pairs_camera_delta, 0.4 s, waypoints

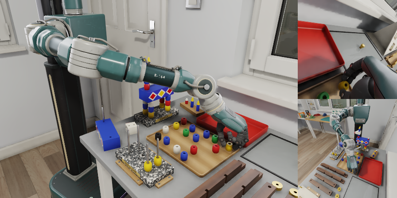R 257 142 717, 2 91 42, 97 8 -24, 17, tips 15 31 124, 24 62 126, 7 63 126, -10 40 66, -21 39 60. Camera 457, -1 -91 -41

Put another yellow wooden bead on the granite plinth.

position x=+0 y=+1 z=+0 grip=-17 thumb thumb_x=+2 thumb_y=+14 thumb_z=-4 index index_x=-1 index_y=-7 index_z=-2 middle middle_x=+0 middle_y=-7 middle_z=-3 ring ring_x=+0 ring_y=+0 ring_z=-3 little little_x=+1 little_y=+0 little_z=-3
